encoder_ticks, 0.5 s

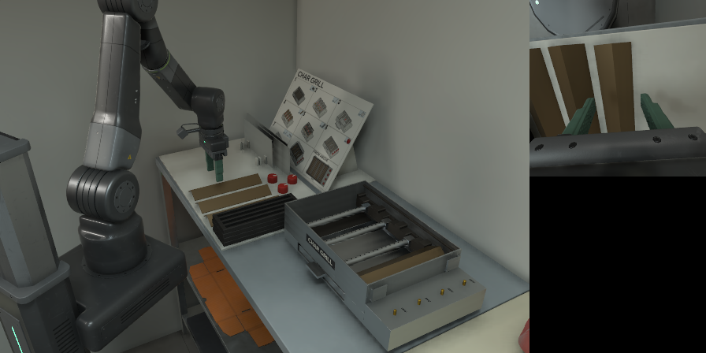R joints -11 33 105 0 42 42, 458 12 930, 0 0 -100, 51 86 0, 65. Torso joints 485. Base. Camera -492 -814 1603, 72 49 -48, 55 -83 -2
1921,2418,3248,2048,2527,2521,65,485,0,0,2048

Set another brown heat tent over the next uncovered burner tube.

1952,2509,3212,2047,2472,2490,65,485,0,0,2048
